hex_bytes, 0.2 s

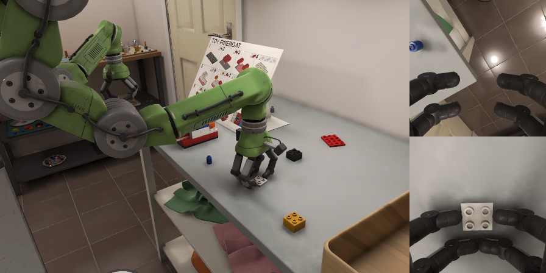R 96 471 685, 0 100 0, -74 0 -68, 30, tips 18 -23 130, 18 23 130, -18 7 131, -18 -6 131. L -349 393 1159, 0 100 0, -100 0 4, 37, tips 18 26 130, 18 -26 131, -18 -26 130, -18 26 131. Base. Camera 469, -3 44 90, 100 7 0

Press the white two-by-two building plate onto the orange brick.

800800800800800800EA780084E7E580078B7D88007967C48008697C4800800800800800800B60800800800800800800800800800800800800800800800
